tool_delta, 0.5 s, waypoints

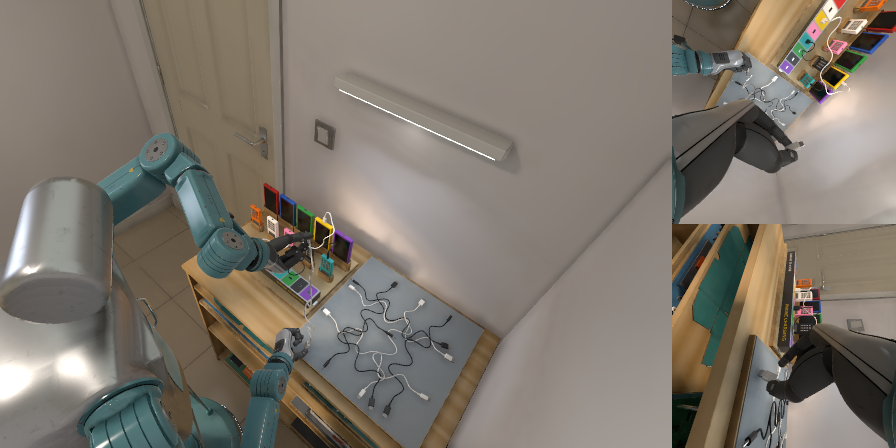R -10 990 471, 60 71 37, -35 -18 92, 15, tips 16 25 124, 16 67 125, 6 44 74. L -13 596 527, 75 0 66, -5 -100 5, 0, tips 15 -36 124, 16 -56 125, 7 -45 63. Base. Camera 1843, 6 71 70, 100 -9 0

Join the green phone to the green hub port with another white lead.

R498500516501498505502t500499501i500502501m500500501 L500500500t503476490i505524489m500500501 B500500500
